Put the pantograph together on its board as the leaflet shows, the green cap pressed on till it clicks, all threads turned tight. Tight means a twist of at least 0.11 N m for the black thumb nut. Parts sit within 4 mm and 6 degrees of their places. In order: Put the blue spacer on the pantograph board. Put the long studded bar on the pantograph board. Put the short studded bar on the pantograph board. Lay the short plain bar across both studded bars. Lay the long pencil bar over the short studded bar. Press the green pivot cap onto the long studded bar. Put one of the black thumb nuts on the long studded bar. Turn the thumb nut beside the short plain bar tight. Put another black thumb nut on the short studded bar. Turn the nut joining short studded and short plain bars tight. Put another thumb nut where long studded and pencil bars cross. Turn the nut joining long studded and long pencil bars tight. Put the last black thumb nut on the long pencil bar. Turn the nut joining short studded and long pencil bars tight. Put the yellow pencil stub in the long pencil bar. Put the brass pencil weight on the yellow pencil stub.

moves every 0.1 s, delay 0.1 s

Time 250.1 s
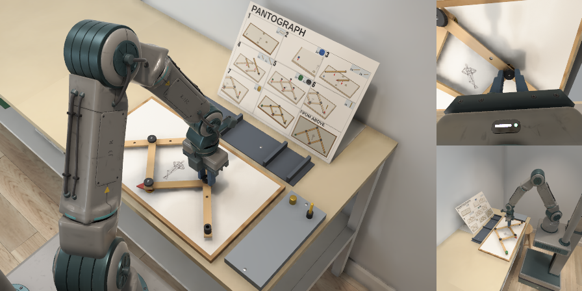C549 R491753438501600500567500426023e454622403

R500501499499559500500
R500501499499559500500e479508514
R500501499500559500500
R500501499500559499500
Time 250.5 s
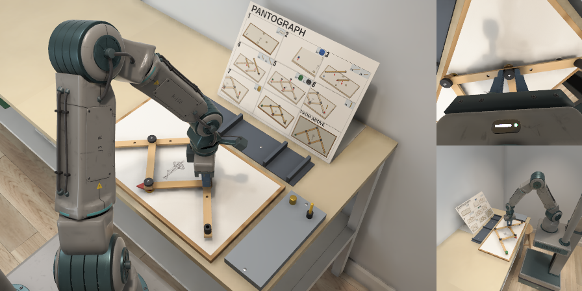C549 R491753438500600500484500401023e447625408

R500501499500558500500
R500501499500558500500e478513515
R500501499500559500500
R500501499499559500500
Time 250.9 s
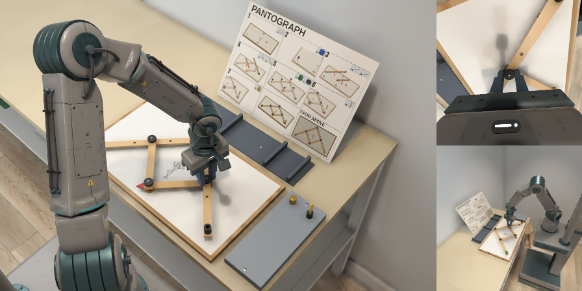C549 R491753438500600500413500450023e438629413

R500501499499559500500
R500501499499557499500
R500501499500548499500
R500501499500537500500
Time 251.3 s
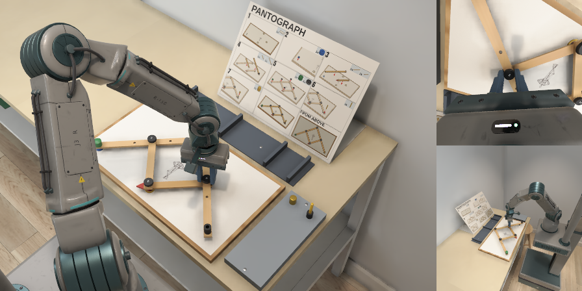C549 R491753438501600500406501533023e429635419

R500501500500527500500e489512508
R500501500499519499510
R500501500499511499500
hold
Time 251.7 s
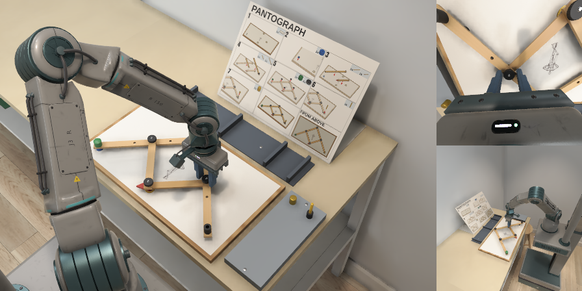C549 R491753438501600500425501566033e424640422

hold
R500500500500496500500
R500500499500481501500
R500499499500464501500
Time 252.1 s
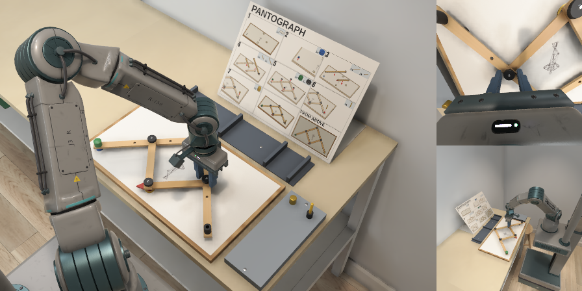C549 R491754438501600499422501562033e423640422

R501499499500451500500
R500499500500444500500
R500499500500442500500
R501499500500441500500e519487488
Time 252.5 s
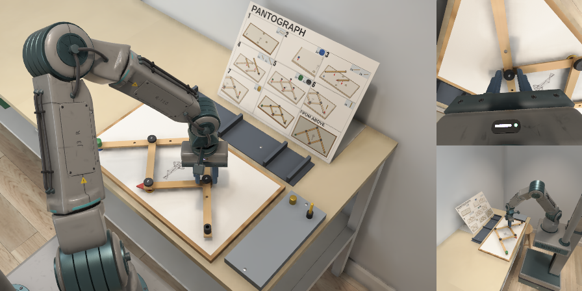C549 R491753438501600499400501492033e431633418

R501500500500441500500
R500500500500441500500
R500500500500441501500
R500500500499441501500
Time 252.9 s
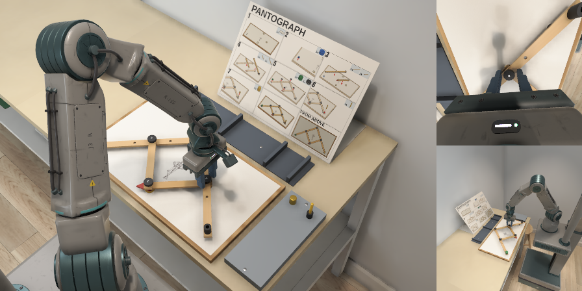C549 R491753438501600500444500417033e440628412

R501500500499442500500
R500499500500442500500
R500499500500441501500
R500500500500441500500e516496491
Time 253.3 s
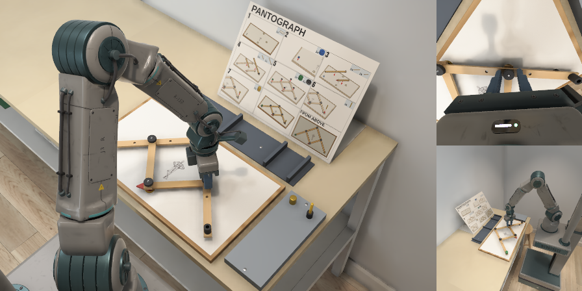C549 R491753438501600500529499404033e449624407

R500500500500441500500
R500500500500441500500
R500500500500441500500
R499500500500442501500
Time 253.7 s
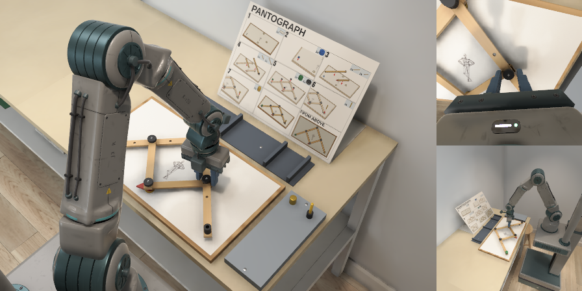C549 R491753438501600500593499463033e456622402

R500500501500442500500
R501500501500441500500
R499500500499441500500e512500492
R499499499500441500500
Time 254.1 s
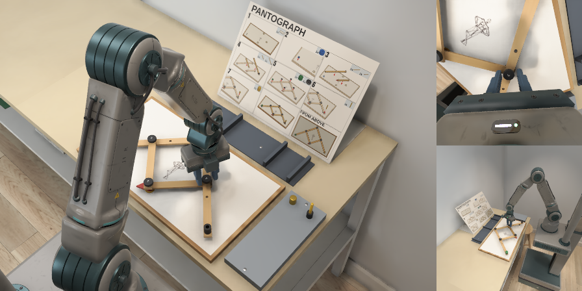C549 R491753438501600500587500549033e464621398

R499500499500441500500
R500500500500442500500
R500500500500442500500
R500500500500441500500e515501492
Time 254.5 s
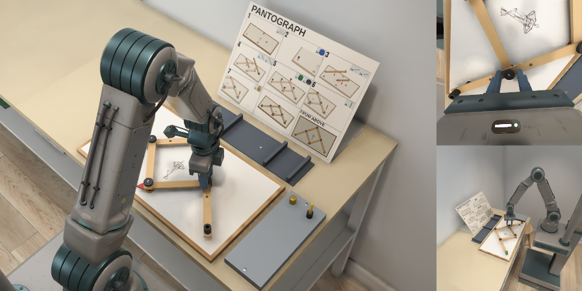C549 R491753438501600500516500599033e470621394

R500500499500441501500
R500500500500443501500
R500500500500453500500
R500500499500464500500
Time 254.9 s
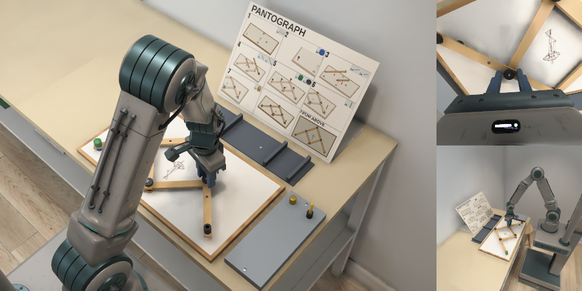C549 R491753438500600499436501576033e477622390

R500500500500473500500
R500500500500480500480e503500498
R500500500500489500500
hold
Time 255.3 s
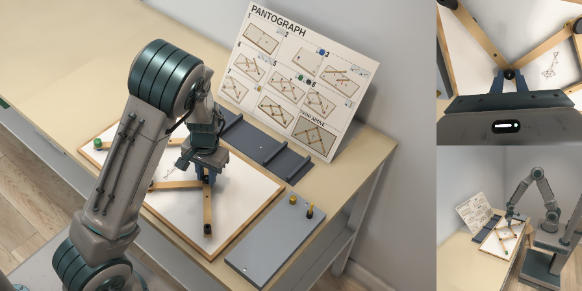C549 R491753438501600499412501547024e481623388

hold
hold
hold
R500500500500519500500
R500501500500538500500
